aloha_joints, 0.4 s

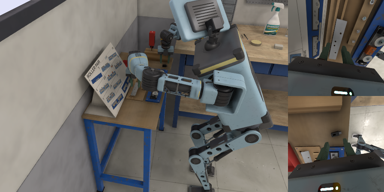R joints 145 74 -117 124 -90 84 -52, 414 -368 56, 1 -6 -100, -98 -18 0, 44. L joints 125 2 -98 69 -83 84 -23, 558 -35 48, 0 0 -100, -100 -1 0, 37. Torso joints 338. Base. Camera 243 1217 951, 16 -78 -61, -98 -21 1
[2.187, 0.032, -1.714, 1.199, -1.457, 1.465, -0.409, 0.33, 2.529, 1.296, -2.048, 2.171, -1.577, 1.472, -0.900, 0.40, 0.338, 0.000, 0.000, 0.000]

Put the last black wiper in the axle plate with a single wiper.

[2.187, 0.033, -1.715, 1.202, -1.459, 1.462, -0.408, 0.33, 2.507, 1.374, -2.045, 2.128, -1.564, 1.441, -1.067, 0.40, 0.338, 0.000, 0.000, 0.000]
